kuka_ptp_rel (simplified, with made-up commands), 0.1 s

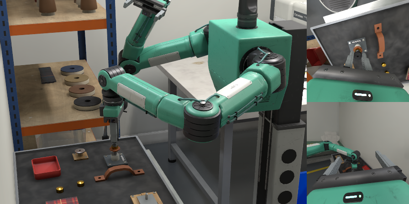R joints 69 20 -20 135 -116 82 10, 448 -31 476, 53 84 -11, 81 -46 36, 110. L joints 83 41 -79 101 -94 97 -140, 591 188 101, 0 0 -100, 34 94 -1, 25. Torso joints 703. Camera 792 1690 817, -20 -91 -37, -98 22 -1

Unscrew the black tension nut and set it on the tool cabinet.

L: PTP_REL {A1 -0.25, A2 0.00, A3 0.34, A4 -0.01, A5 -0.19, A6 0.15, A7 11.10}
L: GRIP(13.2)
